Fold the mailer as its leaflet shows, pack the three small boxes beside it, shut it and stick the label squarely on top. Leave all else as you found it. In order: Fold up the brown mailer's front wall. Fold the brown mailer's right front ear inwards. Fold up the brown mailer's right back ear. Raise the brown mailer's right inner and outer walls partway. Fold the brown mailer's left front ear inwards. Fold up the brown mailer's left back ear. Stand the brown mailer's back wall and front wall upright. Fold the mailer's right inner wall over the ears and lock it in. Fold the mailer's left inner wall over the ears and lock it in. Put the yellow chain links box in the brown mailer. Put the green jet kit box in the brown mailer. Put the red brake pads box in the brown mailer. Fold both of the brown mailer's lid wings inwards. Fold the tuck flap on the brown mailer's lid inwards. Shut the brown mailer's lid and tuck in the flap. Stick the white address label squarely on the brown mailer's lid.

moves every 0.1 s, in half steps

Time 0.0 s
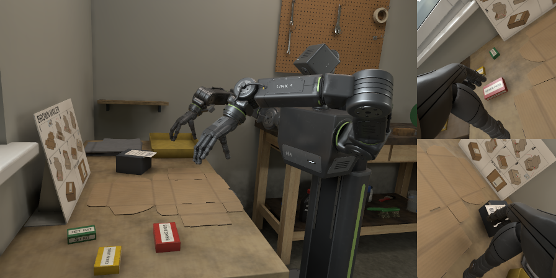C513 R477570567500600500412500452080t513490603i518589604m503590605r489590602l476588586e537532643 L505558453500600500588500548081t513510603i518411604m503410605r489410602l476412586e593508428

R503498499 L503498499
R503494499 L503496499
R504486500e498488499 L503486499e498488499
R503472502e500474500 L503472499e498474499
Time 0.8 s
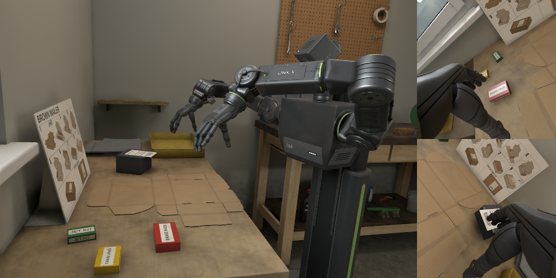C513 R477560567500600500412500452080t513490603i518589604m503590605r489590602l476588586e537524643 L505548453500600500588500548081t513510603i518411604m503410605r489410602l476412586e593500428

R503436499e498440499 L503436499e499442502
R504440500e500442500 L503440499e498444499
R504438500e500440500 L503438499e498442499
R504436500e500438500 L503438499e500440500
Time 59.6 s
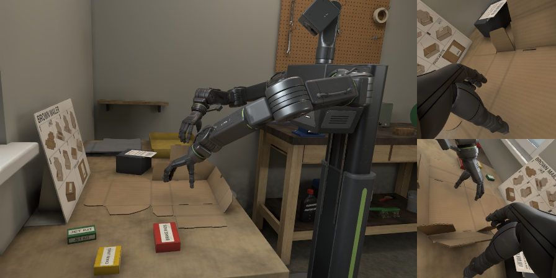C513 R487568553502600492447494415080t513492604i519587605m503586605r489586603l477585588e538530640 L481593497493600503591507459075t515501606i518414605m503413605r490412602l476414587e550515437

R497484359505460503500t500499500i499501500m500501500 L582398428501504498500t498504498i500502500m500503500r500503500
R502516355504458505500i499500500m500501500 L600416420499504497500t499501500r500503500l500502501
R507546365504458505500t500498499m500502500r500501500l500501499 L613434418t499498500i500503500m500503500l500499500
R511580383504458505500 L624454422498504496500t500498500m500503500r500503500l500503502
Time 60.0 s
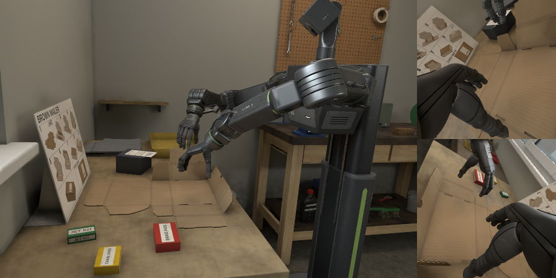C513 R487569530502600495469496405080t513491604i518586605m503588605r489588603l477586587e526534623 L496578484493600503590507458075t513504605i518417605m503416605r490415602l476414587e563504424

R512606405504458505500i500502499r500502500l500502499 L632470425t500497500i500503500m500503500l500499500
R511628430502458504500m500501500 L637488432499504495500t500497501i500504501r500503500l500503502
R510636451502460504500 L640502439499504495500t500490501i500507501m500504500r500504500l500505502e642522435
R507624472502466504500t500499500 L642520451499504495500t500499500i500502500m500501500l500504502e643542447
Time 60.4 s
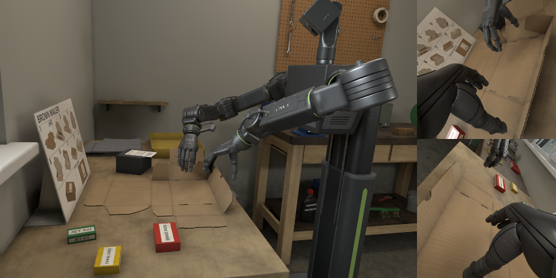C513 R488585519502600497489498401080t513490603i518585605m503589605r489590602l477588586e523542609 L513576474494600502590506456067t513500605i518422606m503419605r490419602l476418589e583503412

R506602485502474504500i500504499 L640532464t500494500i500503500m500502500r500503500l500503501
R505578496501482503500 L621538480498504496500t500503499i500499499m500502500
R503562499 L594536495t500498500i500502500
R502554501 L560526505t500489500i500506500m500505500
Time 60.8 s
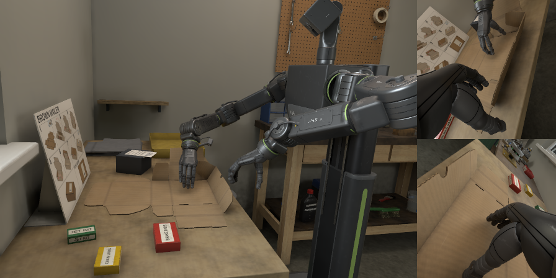C513 R489600517501600499501499400080t513489603i518588605m503589605r489590602l476588586e524548604 L534581470496600501589504454062t513497605i518424605m503422605r490422602l476421590e602509407

R501548503 Lt500501499i500499500m500501500l501502501
R501534503 Lt500504499
Ll501501501
Lt500503500l500499500
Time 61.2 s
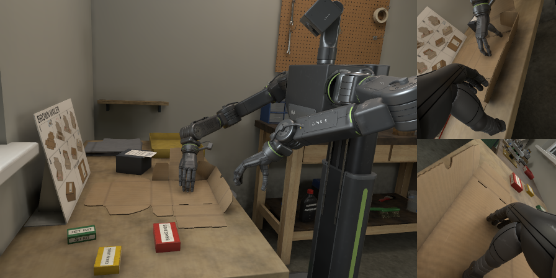C513 R489603517500600497501497400080t513489603i518588604m503589604r489590602l476588586e525549603 L537582470496600501589504454062t513498604i518423605m503423605r490422602l477422591e604510407

Rt500501500
hold
Rm500501502
hold
Rt499503501m500502502
R502522504 L497500501
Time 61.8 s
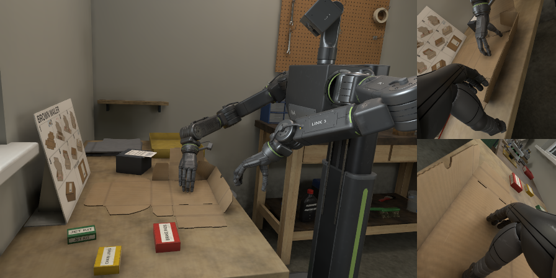C513 R489603517499600497501497400080t513488602i518588604m504589605r489590602l476588586e525550603 L536582470496600501589504454063t513499604i518423605m503423605r490422602l477421590e604510407

Rt499503501m499502502 L496502500
Rt499503501
hold
Rt499504501
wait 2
Rt500504501m499502501 L512524500502490508500
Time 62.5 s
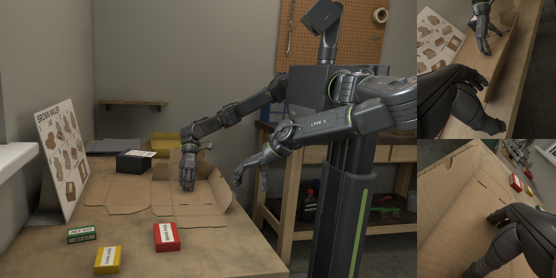C513 R489603517499600496501496400080t513489603i518588604m503589605r489590602l476588586e525550603 L536583470496600501589504454063t513499604i518423605m503423605r490422602l477421590e603511407

Rt500505501 L526548499503480518500t500499500r500501500
L533570499505472526500
Rt500506501m499502501 L527578497505468531500i500501500m500501500
L505574496506468534500
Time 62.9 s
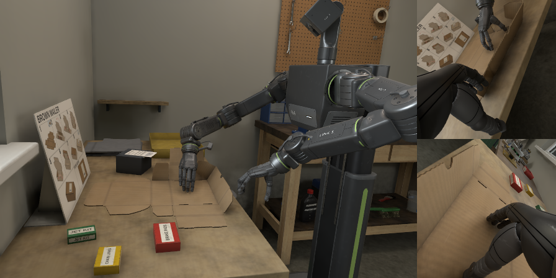C513 R489603517499600497501497400080t513489603i518588604m503590605r489590602l476588586e525550603 L540591470486599502593514465063t513498604i518423605m503423605r490423602l477421590e607517407

Rt500504500 L478564494506470534500
L459540495505478526500
L448518493
Rt500504501 L447500492
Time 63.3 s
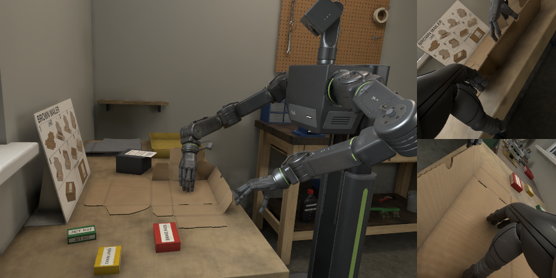C513 R489603517499600497501497400080t513489602i518588604m503591605r489590602l476588586e525549603 L535599469471596501593528478062t513498604i518424605m503424605r490423602l477421590e603524408

L444492493502496501500e467498504
L438480499509496496500e461486503
Rt500505501m499501501 L431472506517496491500
L428466520521504487500
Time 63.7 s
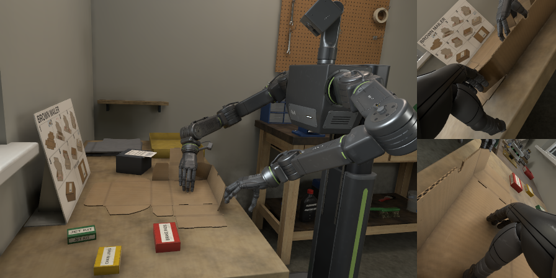C513 R489603517499600497501497400080t513489602i518588604m503590605r489590602l476588586e525549603 L527597469472596504594528481061t513498604i518424605m503425605r490423602l477421590e598523409

L429466535522516485500m500498500
L438472550517528487500
L452480562509536489500
Rm499500502 L470490571494538490500
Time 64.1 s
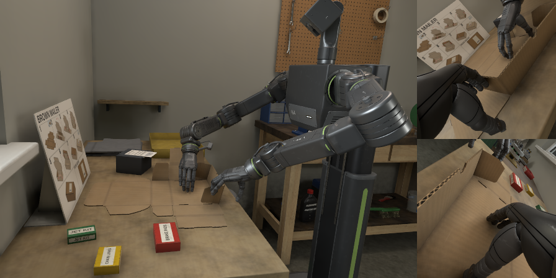C513 R489603517499600497501497400080t513489602i518588604m503590605r489590602l476588586e525549603 L518593474479597515594524476061t513498604i517425605m503423605r490423602l477421590e589520411

L490500573482536492500i501498500
L509510568475532492500e418474533
L524516558474528494500i501497500m500501500e431478531
Rm499500501 L530520541477524496500
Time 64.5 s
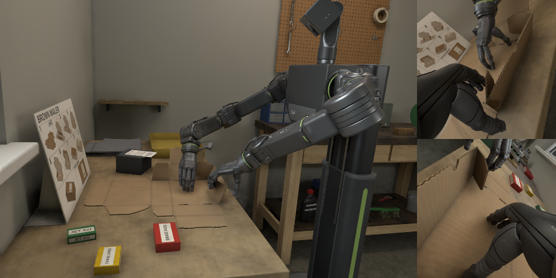C513 R489603517499600497501497400080t513489602i518588604m504590605r489590602l476588586e525549603 L517593486487599509588516455062t513498604i517424605m503423605r490423602l477421590e577516415

Rt499505501 L529516526483518497500
L511502509
Rm499499501 L494486494
L481474484
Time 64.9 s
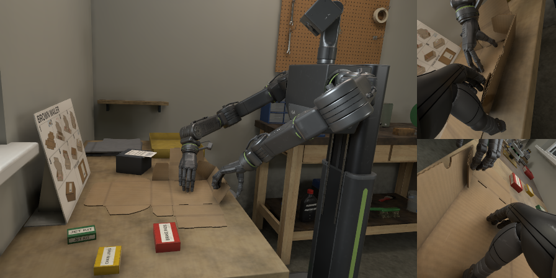C513 R489603517499600497501497400080t513489602i518588604m504590605r489590602l476588586e525549603 L520594489488599503584511448062t513498604i518422605m503424605r490423602l477421590e573514417

L470462476498498499500t500501500i501499500m500498500r500499500l500499500e507466492
Rt499505501 L450438459496488495500e507454492
L426416436494474490500t500503500i500498500m500497500r500498500l500498499e506436497
L403418408492464486500e503440499
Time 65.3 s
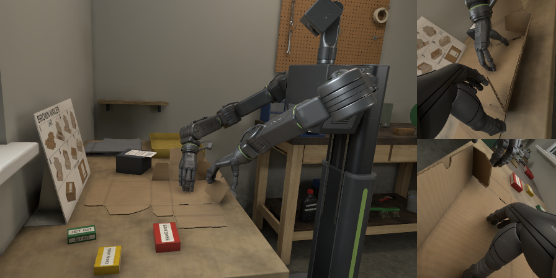C513 R489603517499600497501497400080t513489602i518588604m504590605r489590602l476588586e525549603 L516588485489599501586510450064t513499604i518421605m503422605r490422602l477421590e574508416

L391440390491458483500t500503500m500498500r500498500l500497499e490454508
L384478378491456483500m500498500r500498500
Rm499499502 L382512377489454484500t500502500i500498500m500497500r500497500l499496498
L386554387489454484500t500502500
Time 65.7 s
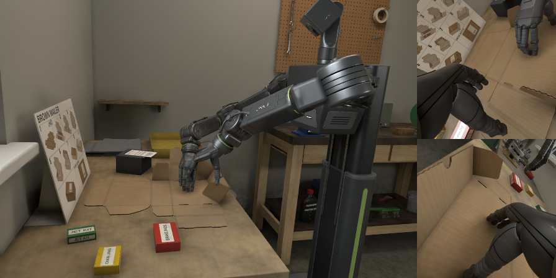C513 R489603517499600497501497400080t513489602i518588604m503590605r489590602l476588586e525550603 L498580466499600495596499472070t512502604i518419605m503419605r490419602l477419589e571502418

Rm499498502 L396588404488454486500t500502500i500498500m500498500r500498500l500498499e428552548
L418600434491460488500e433566551
Rt499505501 L445596463492468490500r500499500
L470568485
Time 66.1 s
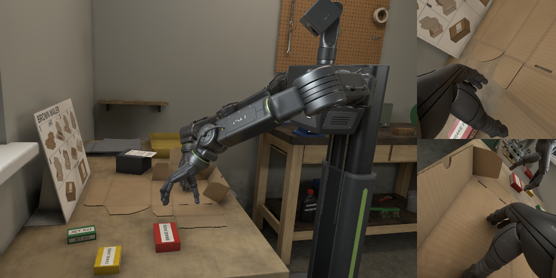C513 R488603517499600497501497400080t513489602i518588604m504590605r489590602l476588586e525549603 L484592453509599491599490493074t512504604i518417605m503417605r490417602l477418589e561509425

L487542495
hold
Rt498505501
Rm498498502
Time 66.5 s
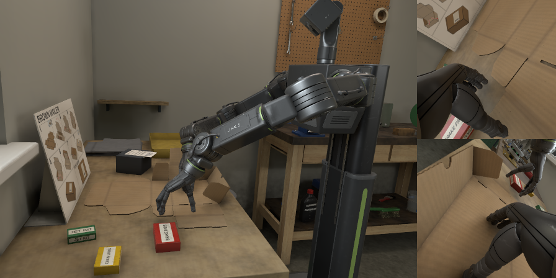C513 R489603517499600497501497400080t513489602i518588604m504590605r489590602l476588586e525549603 L483597453510599490599489498074t512504604i518417605m503417605r490417602l477418589e559513428

hold
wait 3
L499504497
hold
Rm499498501
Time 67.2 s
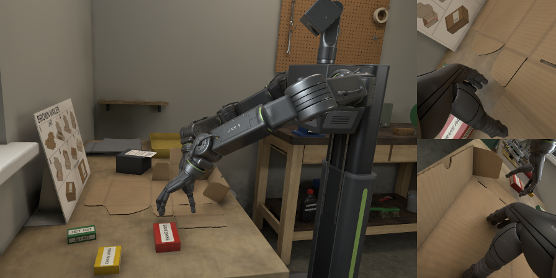C513 R489603517499600497501497400080t513489602i518588604m503590605r489590602l476588586e525549603 L483598453510599490599490498074t512504604i518417605m503417605r490417602l477418589e559513428

hold
hold
hold
hold
hold
hold
hold
Rm499498502
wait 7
Rm499497503
hold
hold
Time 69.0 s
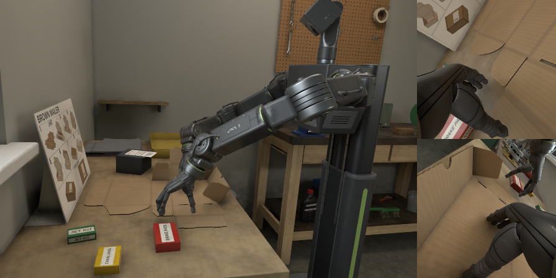C513 R489603517499600496501496400080t513489602i518588604m503590606r489590602l476588586e525549603 L483598453510599490599490498074t512504604i518417605m503417605r490417602l477418589e559513428

hold
hold
hold
hold
Rm499497501
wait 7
L499520502
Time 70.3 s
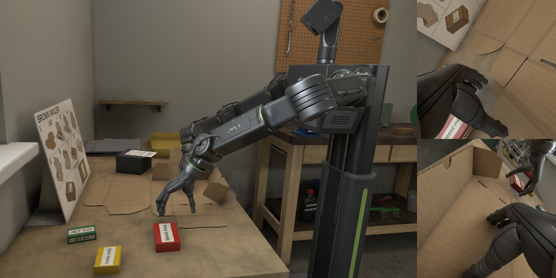C513 R489603517499600497501497400080t513489602i518588604m503590605r489590602l476588586e525549603 L483598452510599490599490498074t512504604i518417605m503417605r490417602l477418589e559513428

L497534505
L496536514
L494524522
Rt498505501 L495512520
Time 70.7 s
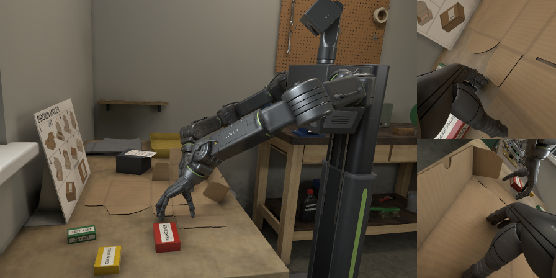C513 R489603517499600497501497400080t513489602i518588604m503590605r489590602l476588586e525549603 L482602454510599490599490498074t512504604i518418605m503417605r490417602l477418589e557516429

L497506512503500499500
L501502503518500501500
Rm499497502 L502500497535500504500i502499500
L501496494547500507500
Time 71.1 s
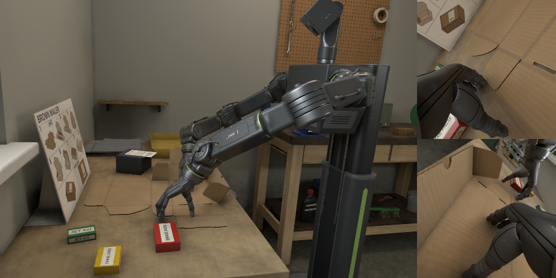C513 R489603517499600497501497400080t513489602i518588604m503590605r489590602l476588586e525549603 L482602455509599496600491497075t512504604i516417605m503417605r490417602l477418589e558517428

L501494494555500509500
L500488496558500511500
L498482499562500513500
L496478502562500513500
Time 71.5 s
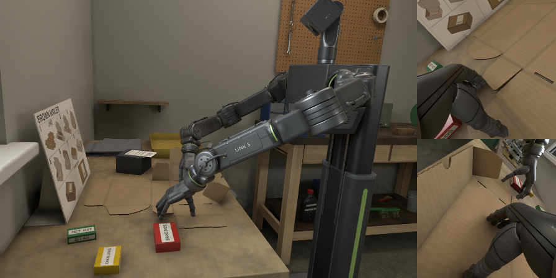C513 R489603517499600496501496400080t513488602i518588604m503589605r489590602l476588586e525549603 L482601455505597525600496496075t512504604i514417605m503417605r490417602l477418589e565520424

L496476507562500513500i506500501
Rm499498502 L495472516556502512500i507499501
Rm499499502 L495468525547502511500
L494466538i508498500
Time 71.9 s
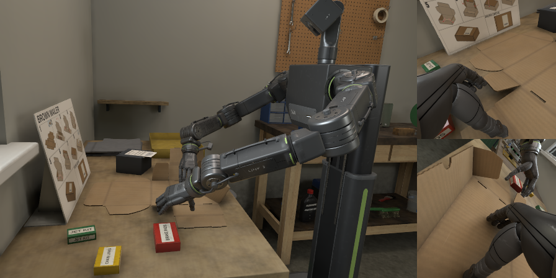C513 R489603517499600496501496400080t512488602i518588604m503589605r489590602l476588586e525549603 L482596457498585552600504497074t512504604i515418606m503417605r490417602l477418589e572531421

L490468552511504502500
L486474571487504495500i506498499e458440508
L485482584467504490500
L484496595453504486500i502500499e400372548
